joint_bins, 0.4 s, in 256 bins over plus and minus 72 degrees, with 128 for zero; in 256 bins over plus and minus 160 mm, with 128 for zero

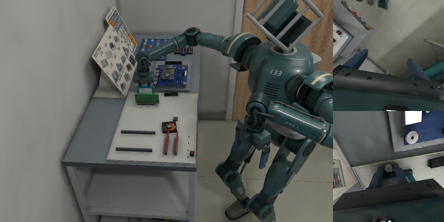R joints 64 80 -78 72 -90 76 115, 403 -591 874, 0 0 -100, -84 54 0, 33. L joints 106 58 -84 108 105 -105 53, 413 262 1115, 0 0 -100, 0 100 0, 110. Torso joints 412. Base. Camera 1015 811 1916, -37 -70 -62, -87 50 -4

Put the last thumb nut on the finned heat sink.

128 128 128 128 128 128 128 1 128 128 128 128 128 128 128 255 128 128 128 128
